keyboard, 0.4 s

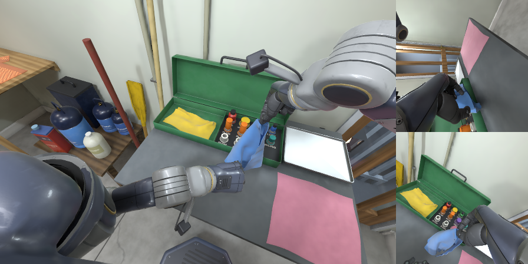R 165 295 288, -15 99 4, 30 0 95, 0, tips 15 45 123, 16 60 124, 6 44 65, -10 42 58, -22 41 53. L 92 466 222, 17 73 66, -97 3 22, 18, tips 15 -24 124, 15 -69 125, 7 -44 74, -10 -40 66, -21 -39 60. Base. Head 22 50. Camera 587, 0 77 64, 100 0 0

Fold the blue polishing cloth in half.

R> d1 f2 w2 L> d20 s11 i5 e6
